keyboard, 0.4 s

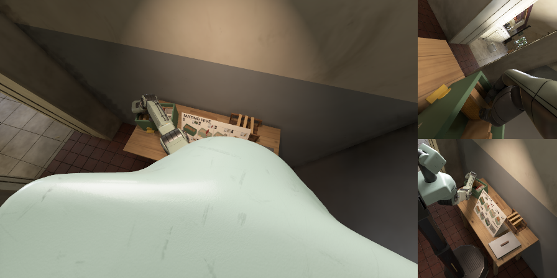R -452 831 572, -2 93 38, -100 -3 2, 7, tips 20 38 149, 21 73 150, 8 54 76, -14 52 67. Base. Camera 966, 0 91 40, 100 0 0

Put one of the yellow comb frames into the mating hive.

> d1 r6 z3 thumb 0 -4 1 index 0 4 1
